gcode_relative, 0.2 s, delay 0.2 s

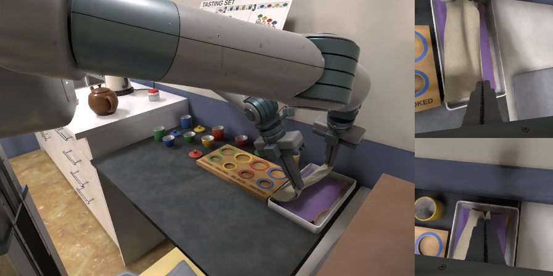R 832 -142 879, 27 20 -94, 31 -94 -11, 2. L 647 -188 882, 34 -30 -89, 27 -87 40, 3. Base. Camera 187 -599 1331, 36 82 -45, 91 -42 -4

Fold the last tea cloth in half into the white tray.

T1 G91 G1 X2.2 Y-6.4 Z-8.1 A0.0 B0.0 C0.0 S4.1
T2 G91 G1 X2.3 Y-7.5 Z-7.7 A-0.3 B-0.1 C0.5 S5.1
